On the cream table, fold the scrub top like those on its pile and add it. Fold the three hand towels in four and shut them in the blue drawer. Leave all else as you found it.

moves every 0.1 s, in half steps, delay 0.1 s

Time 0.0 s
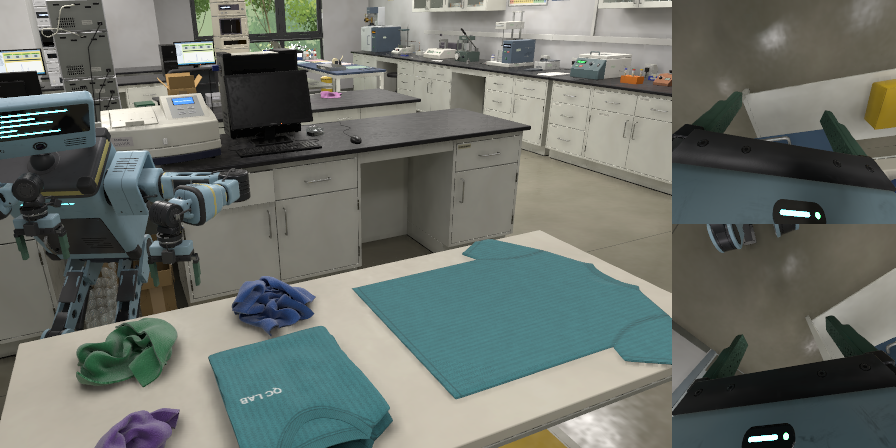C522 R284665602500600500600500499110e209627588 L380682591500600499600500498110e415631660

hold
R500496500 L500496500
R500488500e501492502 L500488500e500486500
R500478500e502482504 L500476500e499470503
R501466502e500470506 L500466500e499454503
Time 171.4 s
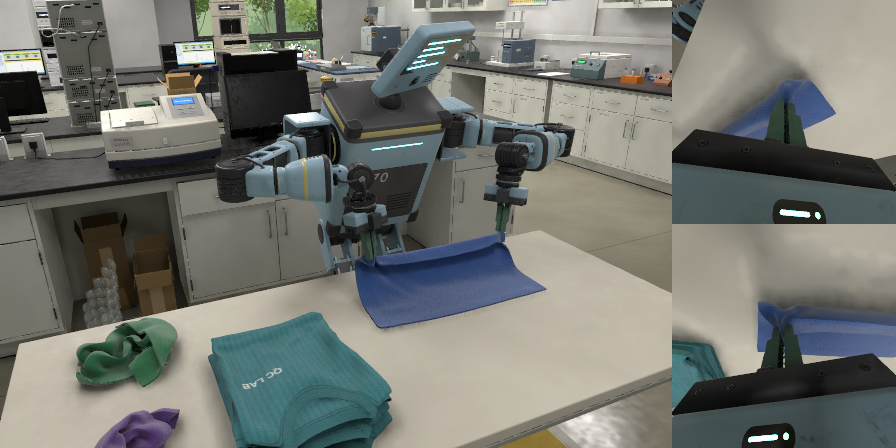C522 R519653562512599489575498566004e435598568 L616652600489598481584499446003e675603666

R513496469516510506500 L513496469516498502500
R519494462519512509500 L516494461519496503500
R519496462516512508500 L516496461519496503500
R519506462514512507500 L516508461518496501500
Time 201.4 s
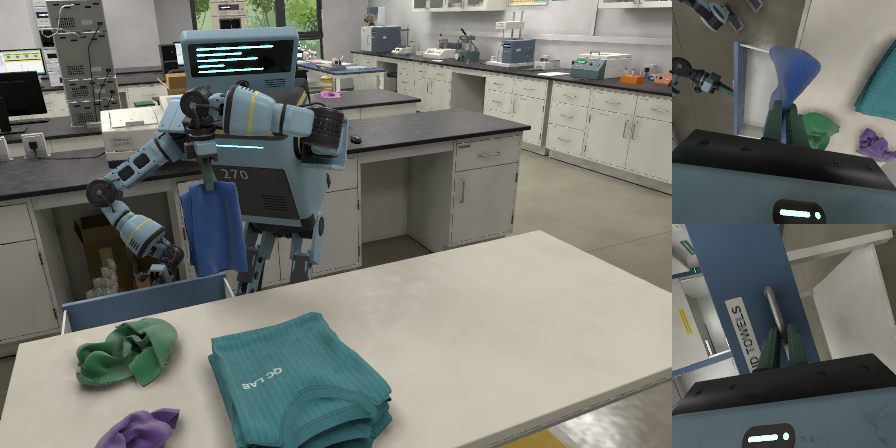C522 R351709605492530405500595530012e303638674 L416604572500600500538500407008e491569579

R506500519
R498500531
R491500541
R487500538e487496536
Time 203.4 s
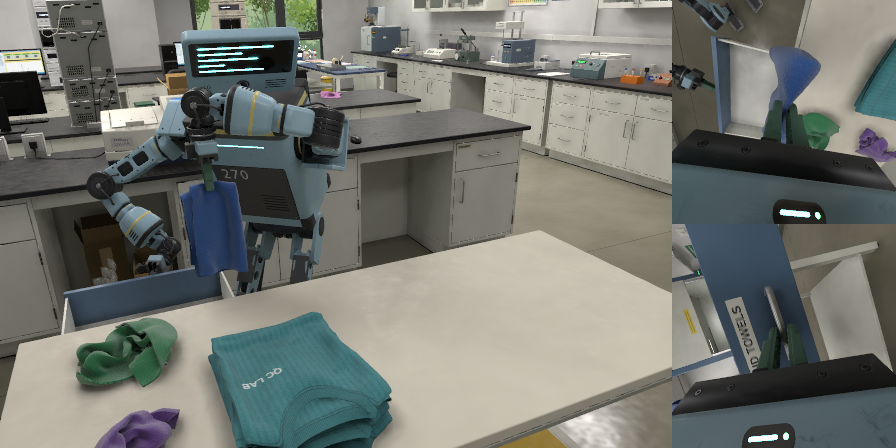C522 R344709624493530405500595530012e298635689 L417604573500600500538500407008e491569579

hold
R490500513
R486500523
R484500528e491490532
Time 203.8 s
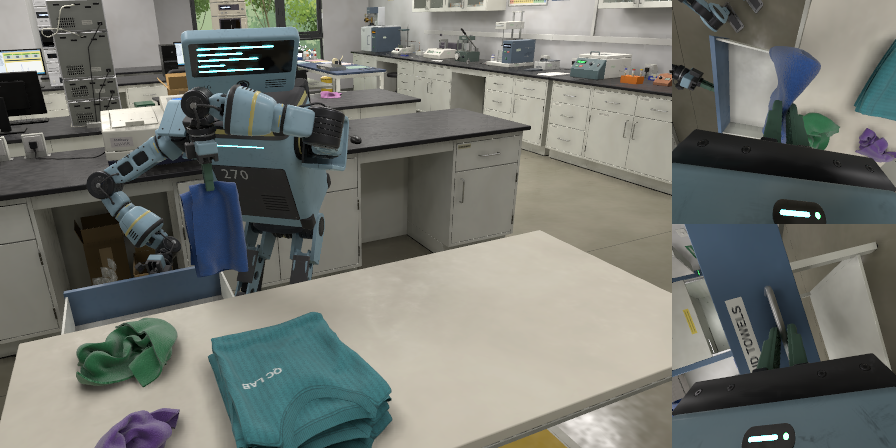C522 R343709625493530405500595530012e297635690 L417604572500600500538500407008e491569579

R485500526e492490534
R488500518
hold
hold
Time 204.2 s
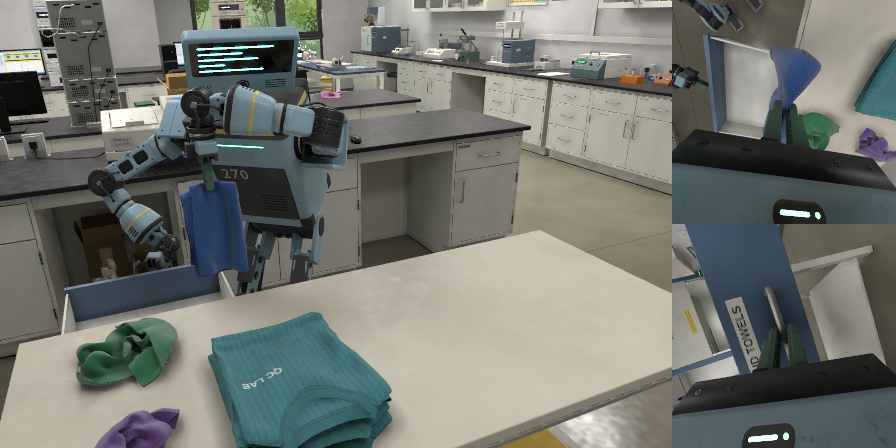C522 R341709630493530405500595530012e296634695 L417604573500600500538500407008e491569579

hold
hold
hold
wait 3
R492500508
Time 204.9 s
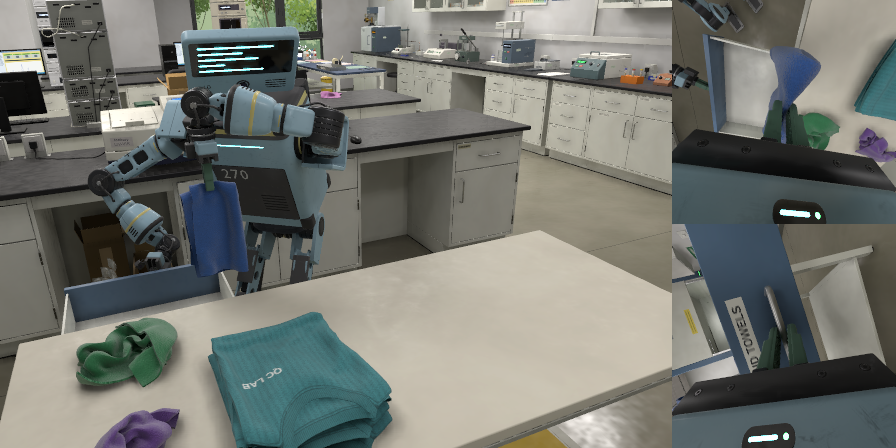C522 R341709630493530405500595530012e296634695 L417604573500600500538500407008e491569579

R490500517
R488500522
R489500522
hold
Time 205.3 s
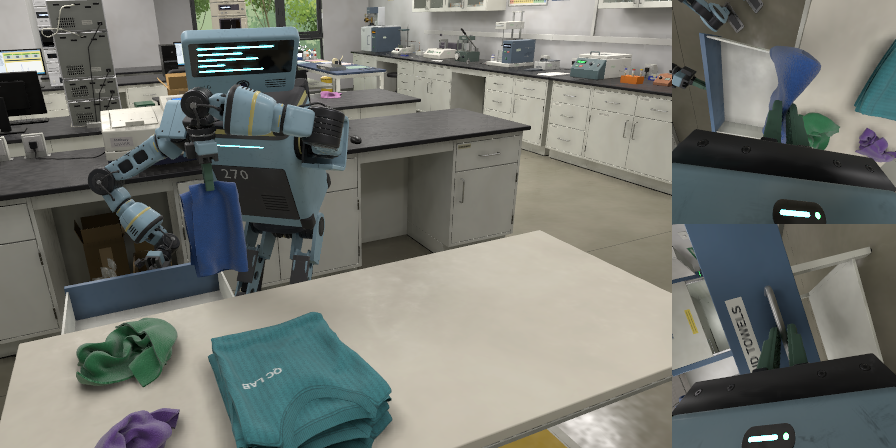C522 R340709633493530405500595530012e296633696 L417604573500600500538500407008e491569579

hold
hold
R493502509
R491502519
R488502524
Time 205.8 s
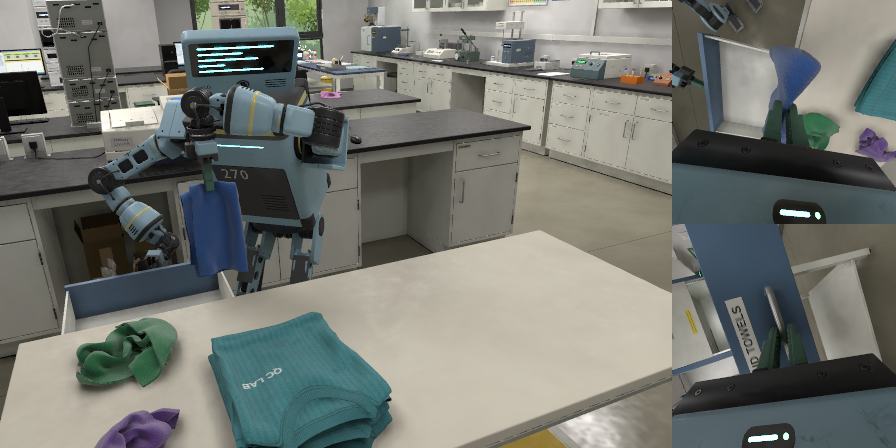C522 R340709634493530405500595530012e296633698 L417604572500600500538500407008e491569579

R489502522
R493502514
hold
hold
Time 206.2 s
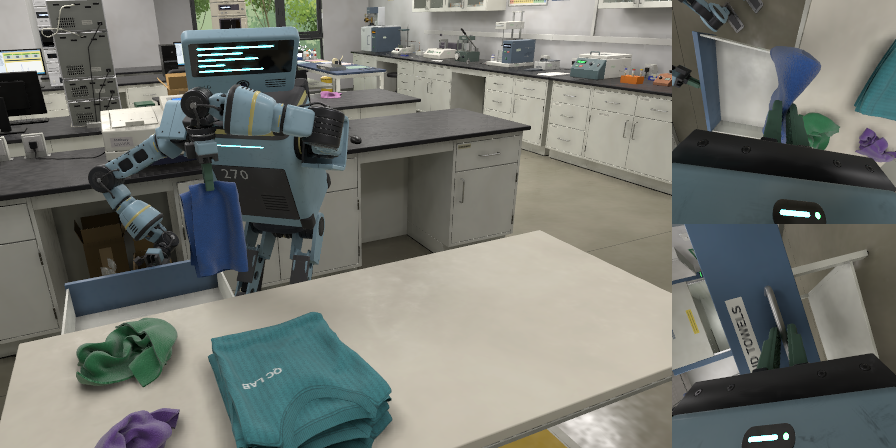C522 R338709638493530405500595530012e295632700 L417604573500600500538500407008e491569579

R494502511
R491502519
R488502524
R486502530
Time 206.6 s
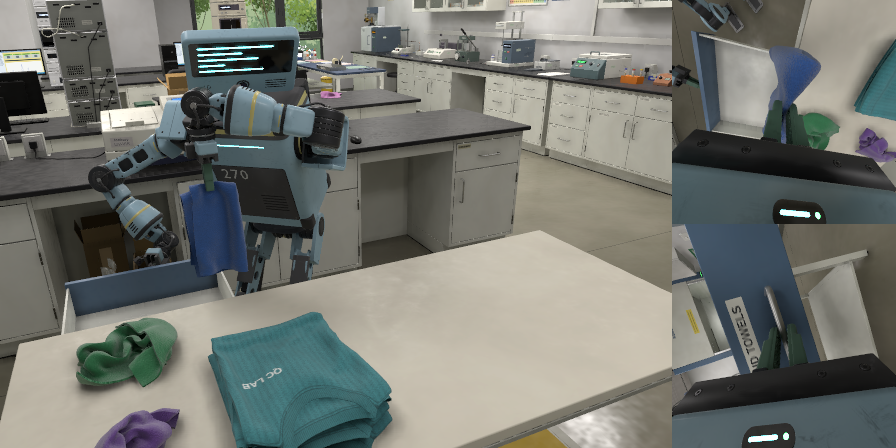C522 R338709638493529405500596529012e295632700 L417604572500600500538500407008e491569579

R484502530
hold
hold
R482502540
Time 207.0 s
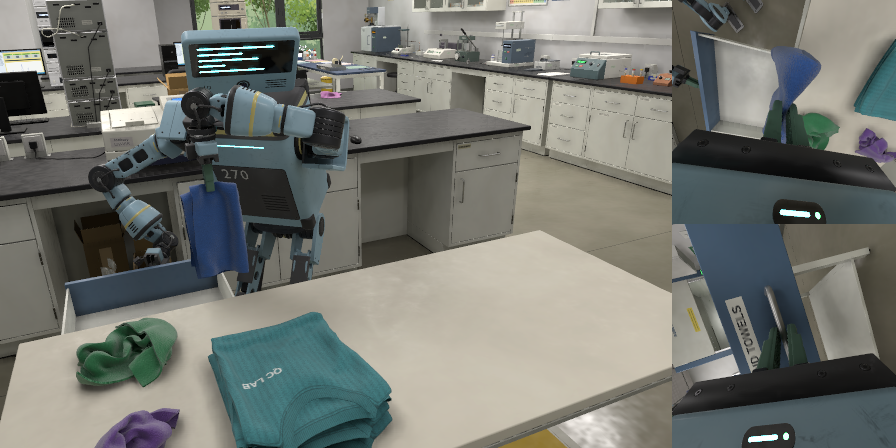C522 R338709638494529404500596529012e295632700 L417605572500600500538500407008e491569579

R477502549507508495500
R474502556
R470504564509510496500e493480540
R472506563
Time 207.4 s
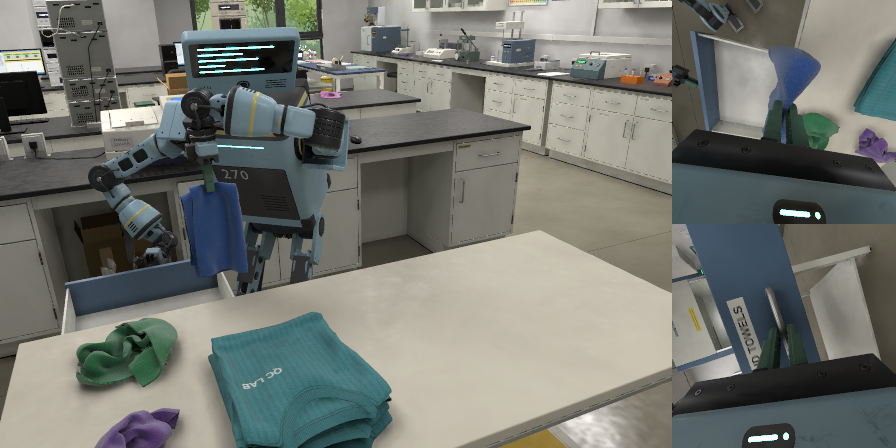C522 R337709639494529404501596529011e295631702 L417605572500600500538500407008e491569579

R499500503501498502500
hold
R498500505500500500500
R498500505
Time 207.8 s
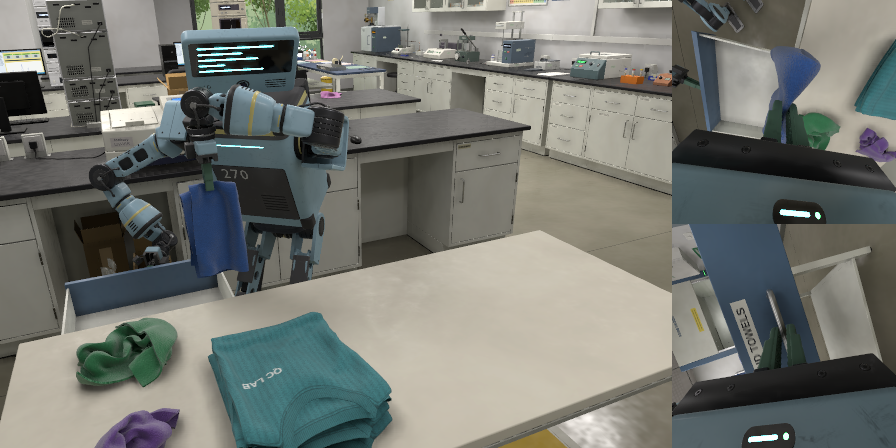C522 R337709641495527404502596527009e295631702 L416604573500600500537500407008e490569579

hold
hold
R499500503500500500537
R499500503
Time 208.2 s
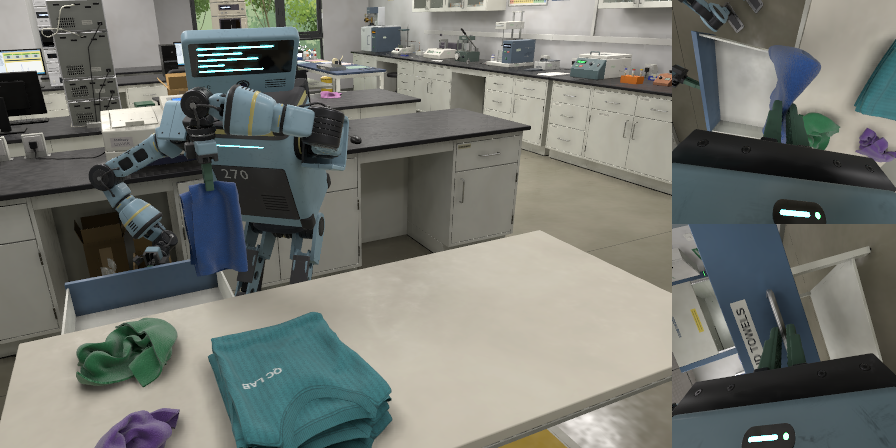C522 R337709641494528404502596527009e295631702 L416604573500600500538500407008e490569579

hold
hold
hold
hold
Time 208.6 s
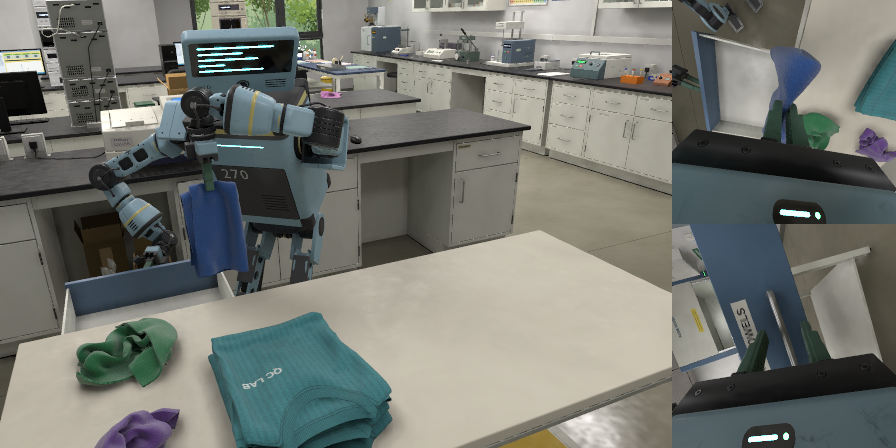C522 R337709641494528404502596527046e295631702 L417604573500600500538500407008e490569579

R500498506
R501496519
R501492530
R500490532
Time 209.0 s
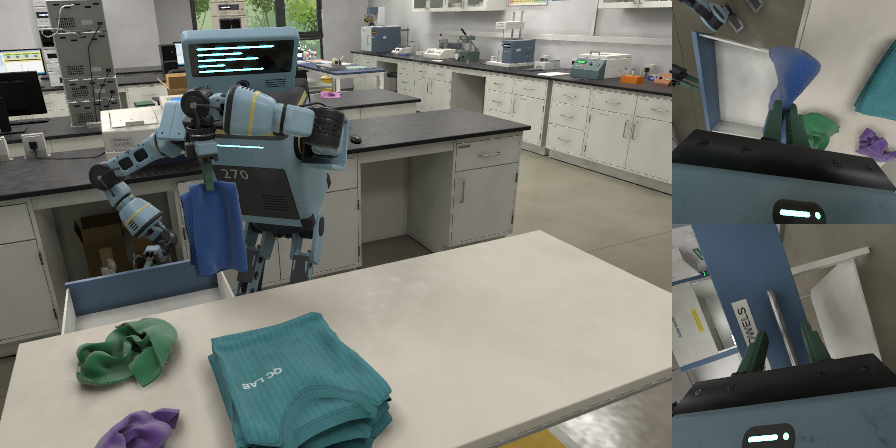C522 R337708643494528404502596528046e295630703 L417604573500600500538500407008e491569579

R496482528504502500500
R486460514515502500500
R479442502525502498500
R476434499530500499500
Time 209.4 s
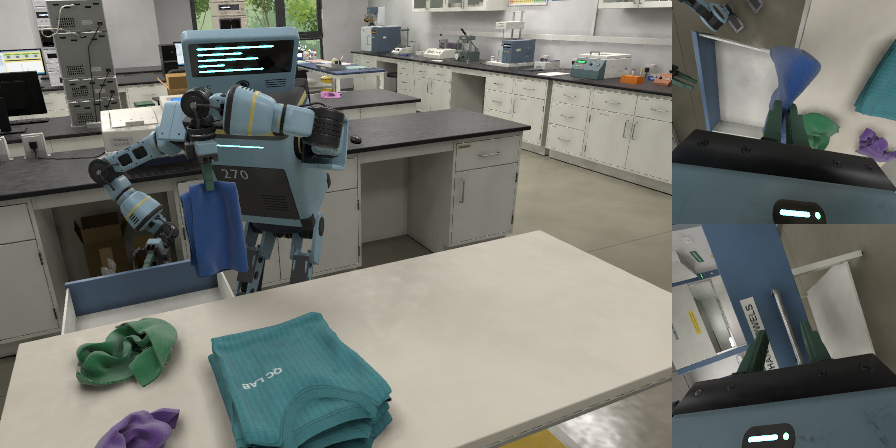C522 R336703648493533406502595533046e293624709 L416604573500600500538500407008e491569579

R478432500530500499500
R477432501528502499500
R478438498528498499500
R480452489529490501500
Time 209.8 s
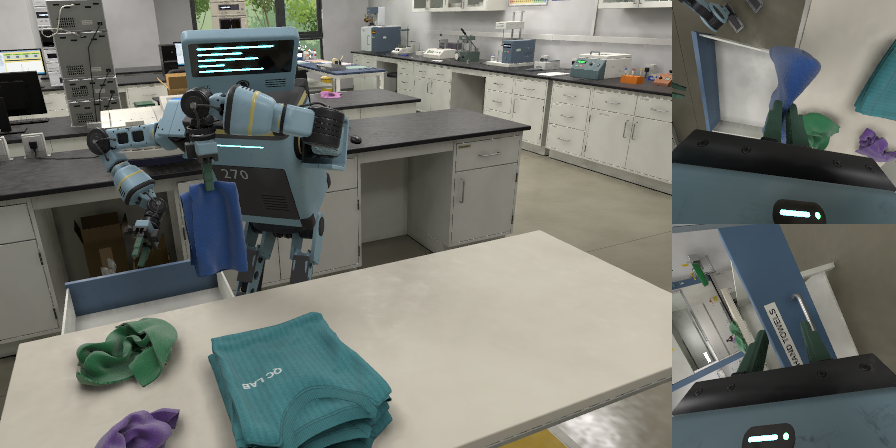C522 R330689648492553416504585553046e291602723 L417604573500600500538500407008e491569579

R483464481525484503500
R485470480523484503500
R484474483520484502500
R485474485520486502500
